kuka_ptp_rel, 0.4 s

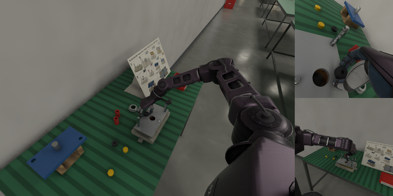R joints 76 77 -110 87 130 -30 -65, 436 -371 866, 0 0 -100, 71 70 0, 33, tips 15 16 104, 20 62 105, 6 62 105, -9 35 47, -19 35 44. Torso joints 715. Base. Camera 231 115 1493, 28 -67 -69, -90 -43 5

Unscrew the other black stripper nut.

PTP_REL {A1 0.49, A2 -0.79, A3 -0.17, A4 0.12, A5 -1.07, A6 0.25, A7 1.66}
GRIP(48.7)
SET_thumb({thumb_x -1.1, thumb_y -5.5, thumb_z 0.0})
SET_index({index_x 0.0, index_y 6.5, index_z 0.0})
SET_middle({middle_x 0.1, middle_y 6.4, middle_z 0.0})
SET_ring({ring_x 0.1, ring_y -1.1, ring_z 4.0})
SET_little({little_x 0.2, little_y -1.2, little_z 5.2})
